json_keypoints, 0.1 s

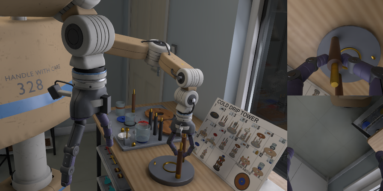R 366 -183 398, 0 0 -100, 0 100 0, 126, tips 0 -74 146, 0 74 147. L 424 343 138, 0 0 -100, -100 -9 0, 15, tips 0 15 145, 0 -16 146. Base. Camera 627 -567 687, -36 88 -33, 92 39 5
{"right": {"points": [366.1, -183.2, 517.8, 365.8, -256.3, 397.9, 365.8, -110.2, 397.8], "thumb": [0.0, -74.4, 146.1], "index": [0.0, 73.6, 146.7]}, "left": {"points": [424.0, 342.6, 258.4, 406.9, 341.0, 138.4, 441.6, 344.3, 138.4], "thumb": [0.0, 15.4, 144.6], "index": [0.0, -16.1, 145.7]}, "base": [0.0, 0.0, 0.000]}

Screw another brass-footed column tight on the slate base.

{"right": {"points": [366.1, -183.3, 517.7, 365.8, -256.3, 397.7, 365.8, -110.2, 397.7]}, "left": {"points": [423.4, 343.1, 258.8, 414.3, 347.1, 138.8, 432.8, 338.8, 138.9], "thumb": [0.0, -4.7, 135.6], "index": [0.0, 15.5, 129.0]}}
